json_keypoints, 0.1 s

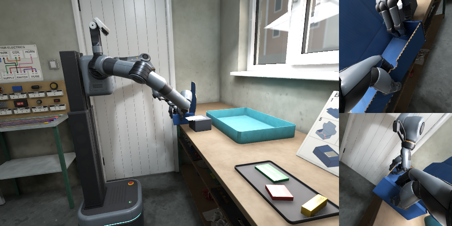R 562 -105 850, 5 21 -98, 4 98 21, 12, tips 17 34 123, 25 63 124, 6 62 123, -14 43 57. L 538 54 818, -13 18 -98, -85 48 20, 0, tips 18 -35 124, 24 -52 122, 6 -44 68, -13 -41 60. Base. Camera 275 -1329 1192, 16 96 -23, 98 -18 -6
{"right": {"points": [556.7, -130.2, 967.5, 561.7, -120.8, 846.9, 562.9, -89.3, 853.7], "thumb": [17.4, 33.8, 122.7], "index": [25.0, 63.3, 124.1], "middle": [5.6, 61.7, 123.4], "ring": [-13.6, 43.1, 56.6]}, "left": {"points": [553.8, 32.3, 934.6, 529.9, 58.5, 819.5, 547.0, 48.9, 815.5], "thumb": [17.7, -35.1, 123.7], "index": [24.0, -52.4, 122.3], "middle": [5.6, -44.3, 67.9], "ring": [-13.3, -40.6, 60.1]}, "base": [0.0, 0.0, 0.000]}

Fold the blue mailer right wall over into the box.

{"right": {"points": [557.4, -130.3, 966.4, 562.3, -119.2, 846.1, 563.4, -90.9, 852.3], "thumb": [17.3, 35.3, 122.4], "index": [25.0, 61.3, 123.1], "middle": [5.6, 60.0, 122.5], "ring": [-13.7, 43.4, 56.9]}, "left": {"points": [560.4, 26.3, 930.3, 532.6, 56.0, 817.0, 549.5, 46.5, 812.1], "thumb": [19.7, -58.1, 113.7], "index": [23.0, -37.4, 114.3], "middle": [5.6, -43.2, 68.0], "ring": [-13.3, -40.6, 61.1]}, "base": [0.1, 0.0, 0.000]}
